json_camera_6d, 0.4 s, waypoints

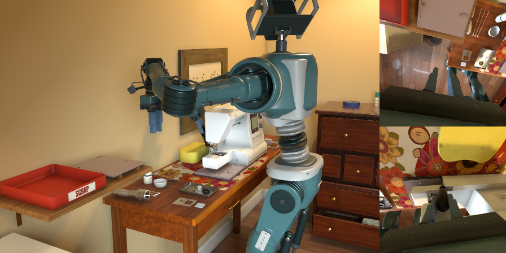R 64 19 1959, 34 92 18, 26 -28 92, 25. L -116 8 1325, 1 98 21, 51 -19 84, 23. Base. Camera 1382, -2 -98 -21
{"right": {"position": [0.064, 0.019, 1.959], "rotation": [-0.902, 0.266, 0.339, 0.264, -0.282, 0.922], "gripper": 0.025}, "left": {"position": [-0.116, 0.008, 1.325], "rotation": [-0.863, -0.096, 0.496, 0.505, -0.188, 0.842], "gripper": 0.023}, "base": [0.000, 0.000, 0.000]}

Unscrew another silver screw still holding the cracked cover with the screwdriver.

{"right": {"position": [0.064, 0.016, 1.959], "rotation": [-0.443, -0.012, 0.896, 0.829, -0.387, 0.404], "gripper": 0.000}, "left": {"position": [-0.115, 0.008, 1.325], "rotation": [-0.863, -0.096, 0.496, 0.505, -0.188, 0.842], "gripper": 0.023}, "base": [0.000, 0.000, 0.000]}
